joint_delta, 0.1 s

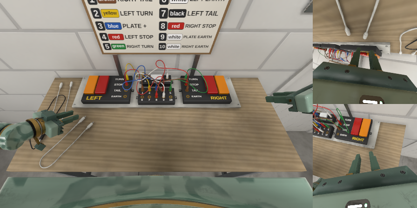R joints 57 100 -76 126 86 -36 16, 387 -403 211, 56 25 -79, 42 -91 1, 26. L joints 49 82 -99 106 -100 -12 -10, 395 364 63, 67 -44 -60, 56 83 1, 26. Torso joints 432. Base. Head 0 57. Camera 107 0 605, 54 0 -84, 0 -100 0

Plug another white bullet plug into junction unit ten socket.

L500500500499501500499500 B500500500
